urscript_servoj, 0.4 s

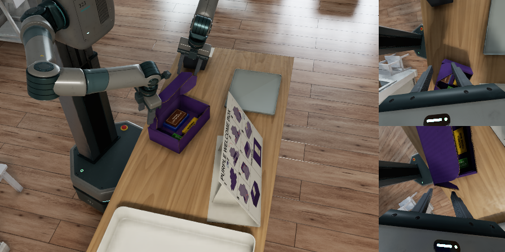R joints 102 42 -112 106 -70 78 -8, 528 -219 192, -25 8 -96, 87 -42 -26, 60. L joints 100 25 -109 101 112 -75 2, 531 74 193, -26 -7 -96, 88 39 -27, 60. Torso joints 839. Base. Camera 1325 -1055 1345, -39 55 -73, 84 54 -4
servoj([1.7858, 0.7380, -1.9624, 1.8453, -1.2147, 1.3574, -0.1320]) # right
rq_move(135) # right
servoj([1.7451, 0.4424, -1.9011, 1.7575, 1.9616, -1.3091, 0.0425]) # left
rq_move(136) # left
set_torso([0.839])
set_base([0.000, 0.000, 0.0000])

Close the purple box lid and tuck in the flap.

servoj([1.7649, 0.6854, -1.9320, 1.8063, -1.1774, 1.3108, -0.1159]) # right
servoj([1.7197, 0.3887, -1.8623, 1.7017, 1.9753, -1.2746, 0.0468]) # left
set_torso([0.835])
set_base([0.000, 0.000, -0.0003])
